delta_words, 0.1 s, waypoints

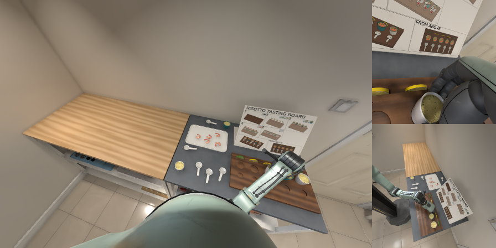R 515 727 304, -7 100 -6, 85 10 52, 50, tips 20 21 149, 30 90 150, 8 89 150, -13 52 67. Base. Camera 787, 0 73 68, 100 0 0

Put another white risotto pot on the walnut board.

R left 4 down 2 near 3 tipaway 3 tipright 5 close 14t500510498i499495499m500495499r500500500 B500500500
